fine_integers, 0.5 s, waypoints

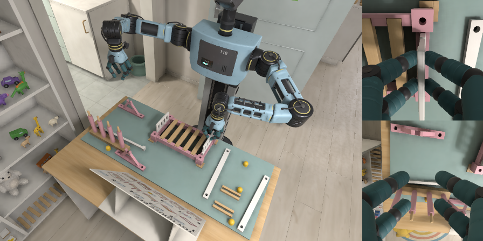R 423 -354 318, 1 0 -100, -15 99 0, 27, tips 19 -22 131, 19 21 131, -19 21 131, -19 -22 131. L 367 134 121, 1 -2 -100, 1 100 -2, 1, tips 19 7 129, 19 -10 130, -19 -10 130, -19 7 130. Base. Camera 1044 308 961, -60 -31 -74, -50 86 5
42326,-35450,31781,-2363,31257,34,2696,1864,-2181,13084,1857,2135,13061,-1857,2142,13070,-1857,-2208,13053,36654,13390,12093,207,31286,-310,66,1868,685,12936,1857,-1001,13028,-1857,-962,13038,-1857,734,13012,0,0,0

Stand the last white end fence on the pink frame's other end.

42323,-35471,31773,-2590,31247,50,2690,1864,-2129,13039,1857,2144,13057,-1857,2086,13064,-1857,-2056,13044,36625,13321,10948,137,31308,-244,0,1867,-2022,11134,1857,3181,9426,-1857,3274,9340,-1857,-3199,9446,-2,-5,2
